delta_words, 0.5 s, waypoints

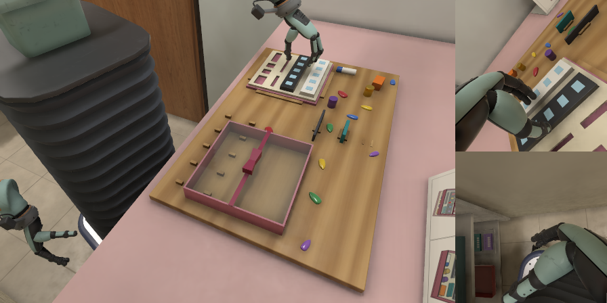R -427 704 312, 88 47 -3, -44 80 -41, 81, tips 13 -10 103, 18 89 104, 3 90 105. L 173 383 663, -1 100 3, -89 -2 45, 41, tips 12 -13 105, 18 -66 105, 4 -66 106. Base. Camera 1255, -2 74 67, 100 2 0

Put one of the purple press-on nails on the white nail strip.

R right 0 tipaway 0t500500500i500500500m500500500 L left 1 near 1 open 2t500504500i500495500m500506497 B500500500
